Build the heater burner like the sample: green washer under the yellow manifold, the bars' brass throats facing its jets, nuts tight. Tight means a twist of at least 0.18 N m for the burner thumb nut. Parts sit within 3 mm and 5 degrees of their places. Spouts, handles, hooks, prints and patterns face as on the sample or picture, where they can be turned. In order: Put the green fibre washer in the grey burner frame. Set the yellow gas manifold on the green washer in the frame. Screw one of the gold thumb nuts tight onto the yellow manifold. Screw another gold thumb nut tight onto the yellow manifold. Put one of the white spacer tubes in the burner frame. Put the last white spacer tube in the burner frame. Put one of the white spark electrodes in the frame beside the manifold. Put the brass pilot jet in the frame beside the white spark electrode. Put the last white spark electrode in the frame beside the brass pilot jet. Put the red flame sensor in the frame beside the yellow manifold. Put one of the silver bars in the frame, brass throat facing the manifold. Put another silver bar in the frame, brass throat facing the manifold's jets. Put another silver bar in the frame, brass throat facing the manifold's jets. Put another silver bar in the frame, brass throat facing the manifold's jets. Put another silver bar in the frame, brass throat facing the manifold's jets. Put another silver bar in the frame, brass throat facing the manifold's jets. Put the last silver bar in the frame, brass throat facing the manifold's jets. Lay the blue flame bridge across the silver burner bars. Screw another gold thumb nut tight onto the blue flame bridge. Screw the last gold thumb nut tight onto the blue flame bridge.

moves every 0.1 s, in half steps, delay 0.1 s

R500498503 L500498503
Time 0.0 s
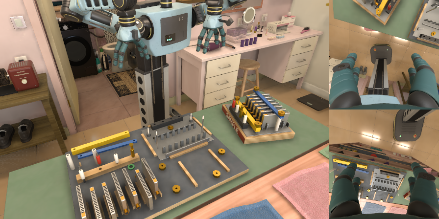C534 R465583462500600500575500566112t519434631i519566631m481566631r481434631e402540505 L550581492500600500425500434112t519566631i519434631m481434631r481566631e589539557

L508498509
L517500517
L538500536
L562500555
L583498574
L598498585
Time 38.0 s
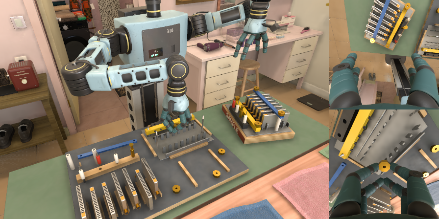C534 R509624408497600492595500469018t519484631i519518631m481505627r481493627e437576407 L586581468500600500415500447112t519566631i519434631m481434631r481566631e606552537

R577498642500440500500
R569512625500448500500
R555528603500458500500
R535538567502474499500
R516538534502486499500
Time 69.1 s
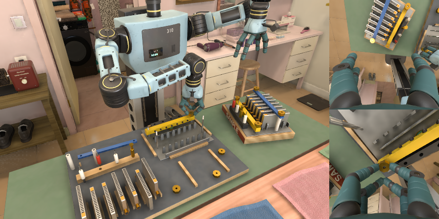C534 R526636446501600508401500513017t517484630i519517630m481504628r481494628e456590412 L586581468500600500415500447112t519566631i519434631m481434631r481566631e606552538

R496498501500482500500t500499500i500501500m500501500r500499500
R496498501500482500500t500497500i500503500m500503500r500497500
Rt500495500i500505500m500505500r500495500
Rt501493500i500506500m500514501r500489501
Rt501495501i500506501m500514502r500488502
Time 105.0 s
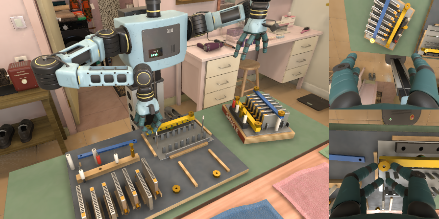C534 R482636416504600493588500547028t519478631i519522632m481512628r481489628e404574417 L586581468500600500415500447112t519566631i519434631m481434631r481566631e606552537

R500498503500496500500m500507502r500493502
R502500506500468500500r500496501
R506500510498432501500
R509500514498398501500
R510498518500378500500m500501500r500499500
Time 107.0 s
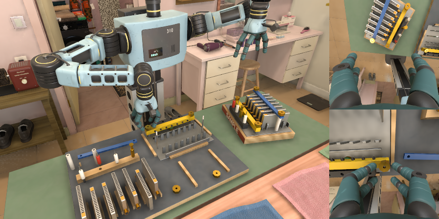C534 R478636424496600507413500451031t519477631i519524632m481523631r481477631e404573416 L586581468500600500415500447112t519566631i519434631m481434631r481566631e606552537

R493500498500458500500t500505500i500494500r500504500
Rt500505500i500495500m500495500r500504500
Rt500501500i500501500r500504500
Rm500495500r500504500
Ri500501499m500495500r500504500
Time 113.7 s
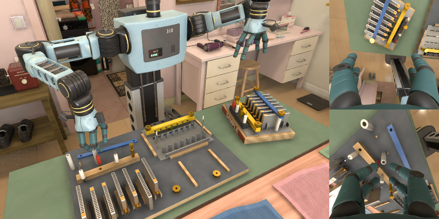C534 R441626385509600499513500599022t519481631i519519631m481519631r481481631e381569439 L586581468500600500415500447112t519566631i519434631m481434631r481566631e606552537

R501528502
R501532502
R501526502
R500520503t500506500i500495500m500495500r500505500
R500512503
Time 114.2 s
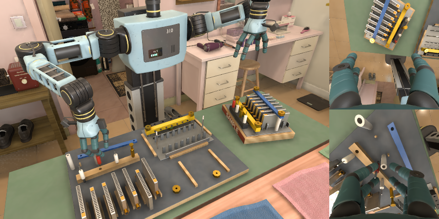C534 R441632385508600499513500599020t519482631i519518631m481518631r481481631e381569438 L586581468500600500415500447112t519566631i519434631m481434631r481566631e606552537

Rt500506500i500495500m500495500r500505500
Rt500506500i500495500m500495500r500505500
Ri500495500m500495500r500505500
Rt500502499i500498499m500499499r500501499
Rt500505497i500492496m500494497r500505497
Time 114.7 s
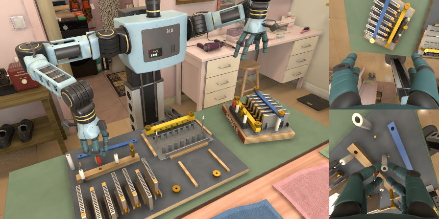C534 R441633385509600499513500599010t519488632i519514632m481511631r481488631e381569438 L586581468500600500415500447112t519566631i519434631m481434631r481566631e606552537

Rt500509496i500486494m500489495r500510495
Rt500511495i500482492m500486494r500514494
Rm500490495
R498496501m500491496
R498486501
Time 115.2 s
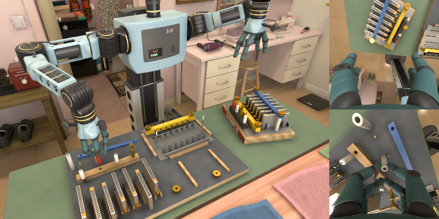C534 R441633385509600499513500599007t519489631i519513631m481505628r481494628e381569438 L586581468500600500415500447112t519566631i519434631m481434631r481566631e606552537

R500474503
R501454502
R503434503
R511418507
R523412512
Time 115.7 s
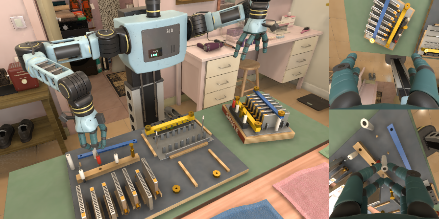C534 R441625385509600499513500599007t519489631i519513631m481505628r481494628e381568439 L586581468500600500415500447112t519566631i519434631m481434631r481566631e606552537

R552422522
R587442532
R617462543
R633476550
R642482553
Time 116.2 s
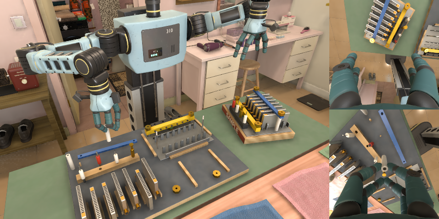C534 R457611391508600498513500599007t519489631i519513631m481505628r481494628e386569432 L586581468500600500415500447112t519566631i519434631m481434631r481566631e606552537

R643484555e591502416
R643484555e605498420
R643484555e614496425
R642486553e626498433
R643486552e634494445 Le499500498
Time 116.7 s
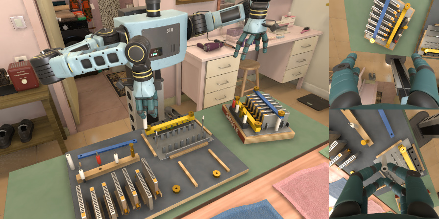C534 R491607404508600499513500599007t519489631i519513631m481505628r481494628e412569412 L586581468500600500415500447112t519566631i519434631m481434631r481566631e606552537

R643486552e640488458
R643486555
R643486555
R642486553
R632492548
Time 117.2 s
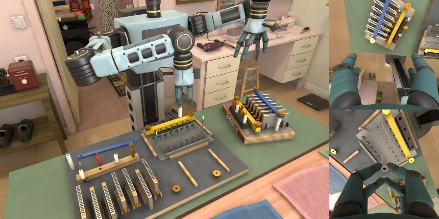C534 R522604416507600499513500599007t519489631i519513631m481505628r481494628e444566407 L586581468500600500415500447112t519566631i519434631m481434631r481566631e606552538

R615504544
R584518531
R548528517
R518528506
hold
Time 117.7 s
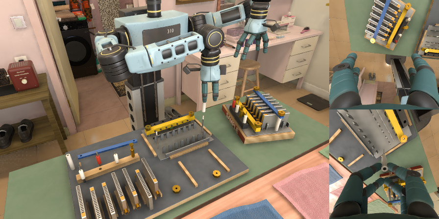C534 R539608422508600499513500599007t519489631i519513631m481505628r481494628e460567410 L587581469500600500415500447112t519566631i519434631m481434631r481566631e606552538

hold
hold
hold
R497504500503500500500
R496508498504500499500
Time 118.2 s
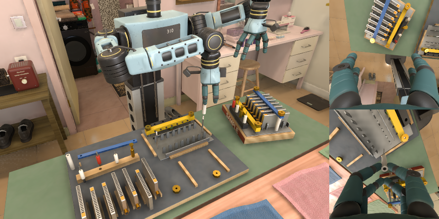C534 R539609422508600499513500599007t519489631i519513631m481505628r481494628e460567410 L586581469500600500415500447112t519566631i519434631m481434631r481566631e606552538

R496514498504500499500
R497516500
R496520501
R497522503
R497532503
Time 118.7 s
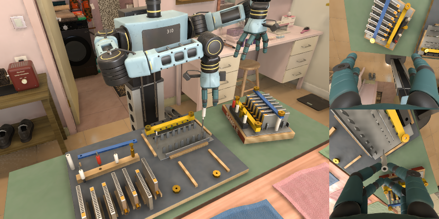C534 R539612422509600501513498599007t519489631i519513631m481505628r481494628e460569410 L586581468500600500415500447112t519566631i519434631m481434631r481566631e606552538

R497546500
R497558500
R497564500
R497564500
R497562503
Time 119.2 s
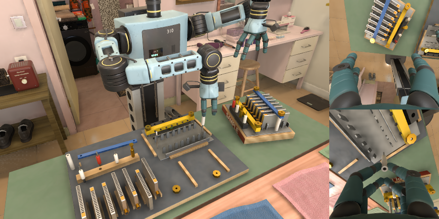C534 R539625422508600501513498599007t519489631i519513631m481505628r481494628e459575410 L586581468500600500415500447112t519566631i519434631m481434631r481566631e606552538

R497552503
R498540501
R497522500t500509497i500482492
hold
hold
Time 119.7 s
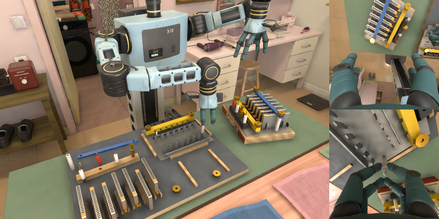C534 R539633422509600501513498599007t519489631i519513631m481505628r481494628e459578410 L586581469500600500415500447112t519566631i519434631m481434631r481566631e606552538

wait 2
Rt500505498i500491496m500496498r500504498
R498498501t500499500i500499500m500499500r500499500
R498496501t500498500i500502500m500502500r500498500
R497492500t500496500i500504500m500504500r500496500
R497482500t500494500i500506500m500508501r500494501
R496468501m500509502r500493502
